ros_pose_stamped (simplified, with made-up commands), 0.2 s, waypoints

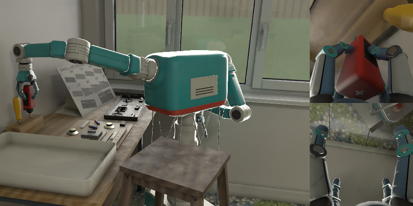R 152 -253 553, -2 2 -100, 99 13 -2, 126, tips 0 -73 123, 72 0 123, 0 72 123, -72 0 123. L 314 730 906, 0 1 -100, -67 74 1, 35, tips 0 23 122, 25 0 122, 0 -25 122, -23 0 122. Base. Camera -1111 1072 1291, 76 -58 -29, -60 -80 3
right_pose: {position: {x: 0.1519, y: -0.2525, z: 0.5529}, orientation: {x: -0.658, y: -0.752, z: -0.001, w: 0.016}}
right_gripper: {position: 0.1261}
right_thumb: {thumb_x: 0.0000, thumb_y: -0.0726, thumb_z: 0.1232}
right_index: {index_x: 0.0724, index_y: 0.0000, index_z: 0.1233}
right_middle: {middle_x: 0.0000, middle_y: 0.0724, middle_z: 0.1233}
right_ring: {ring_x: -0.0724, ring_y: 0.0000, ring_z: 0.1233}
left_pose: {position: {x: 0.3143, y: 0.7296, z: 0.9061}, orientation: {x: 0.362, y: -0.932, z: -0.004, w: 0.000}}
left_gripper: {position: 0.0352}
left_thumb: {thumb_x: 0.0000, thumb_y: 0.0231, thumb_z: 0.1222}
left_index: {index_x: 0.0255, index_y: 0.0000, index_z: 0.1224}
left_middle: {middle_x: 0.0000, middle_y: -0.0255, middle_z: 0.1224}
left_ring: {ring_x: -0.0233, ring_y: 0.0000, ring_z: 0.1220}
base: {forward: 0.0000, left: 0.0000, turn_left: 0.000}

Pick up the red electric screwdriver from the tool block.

right_pose: {position: {x: 0.1520, y: -0.2528, z: 0.5527}, orientation: {x: -0.658, y: -0.752, z: -0.001, w: 0.017}}
left_pose: {position: {x: 0.3147, y: 0.7296, z: 0.9299}, orientation: {x: 0.362, y: -0.932, z: 0.000, w: -0.001}}
left_gripper: {position: 0.0202}
left_thumb: {thumb_x: 0.0000, thumb_y: -0.0039, thumb_z: 0.1063}
left_index: {index_x: -0.0115, index_y: 0.0000, index_z: 0.0984}
left_middle: {middle_x: 0.0000, middle_y: 0.0124, middle_z: 0.0974}
left_ring: {ring_x: 0.0118, ring_y: 0.0000, ring_z: 0.0980}
base: {forward: -0.0002, left: 0.0000, turn_left: 0.000}
